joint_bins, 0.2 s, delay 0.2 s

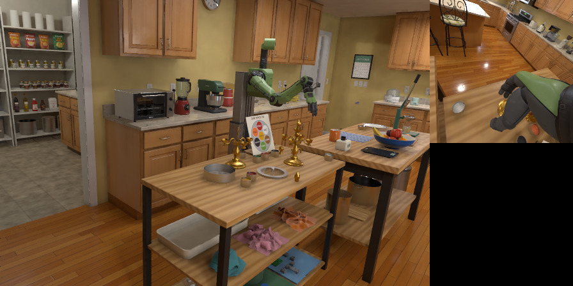R joints 59 22 70 -102 42, 671 -384 324, 7 21 -98, 57 -81 -13, 58, tips 15 10 124, 23 83 125, 6 83 125, -10 40 66. Torso joints 819. Base. Camera 1392 -2450 640, -57 78 -26, 79 60 5

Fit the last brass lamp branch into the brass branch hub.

115 117 147 116 142 155 128 128 128 128 128 128 128 128 128 128 128 128 128 128 128 128
